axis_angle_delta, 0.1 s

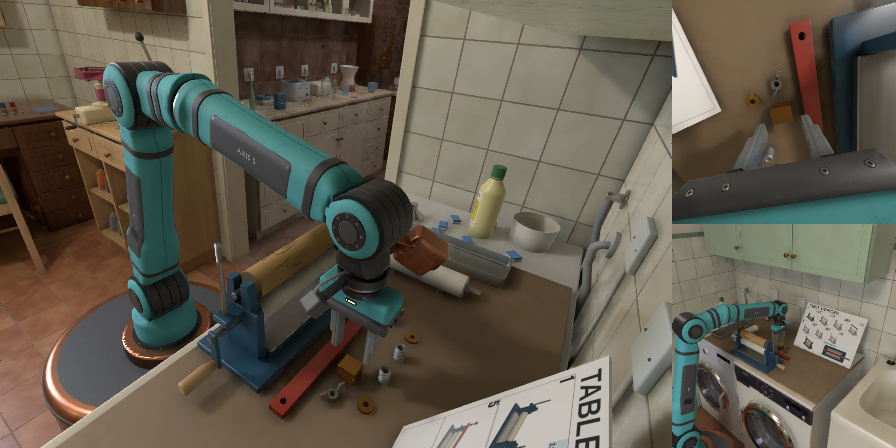R 641 -381 83, 0 0 -100, -87 49 0, 47. Base. Camera 626 -764 510, -6 87 -49, 99 10 7

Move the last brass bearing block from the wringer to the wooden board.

position: -0.8 3.1 5.8
base: 0.0 0.0 0.0
